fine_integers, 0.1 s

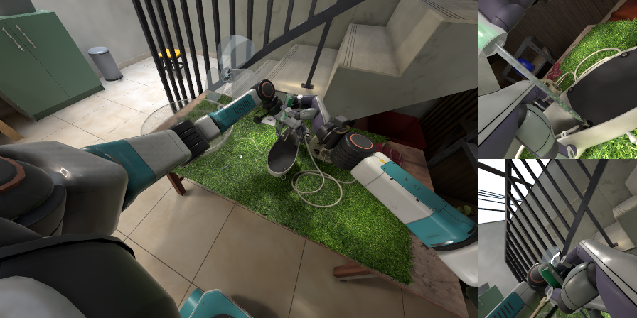R 622 158 275, -7 99 -14, 96 10 28, 13, tips 16 32 121, 21 61 122, 5 59 122, -12 60 119, -27 59 108. L 697 130 94, 20 -15 -97, -13 97 -18, 71, tips 15 -6 122, 21 -96 121, 4 -88 123, -13 -86 120, -28 -88 105. Camera 174 42 544, 53 35 -77, 55 -84 0
62209,15830,27504,-10878,-15578,-12851,1319,1598,3207,12150,2104,6117,12250,460,5935,12249,-1232,5967,11886,-2743,5859,10764,69714,13031,9387,-2239,29332,-2518,7112,1486,-606,12230,2101,-9609,12129,353,-8825,12311,-1276,-8630,11956,-2764,-8802,10461

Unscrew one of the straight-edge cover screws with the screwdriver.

62251,15846,26986,-9267,-16555,-11263,15,1364,5598,11128,2083,4513,11748,464,5762,12216,-1216,5557,11772,-2739,5857,10764,69732,13047,9259,-2265,29337,-2514,5629,1751,-2111,12134,2136,-9102,12227,384,-8135,12291,-1257,-8526,11958,-2757,-8806,10488
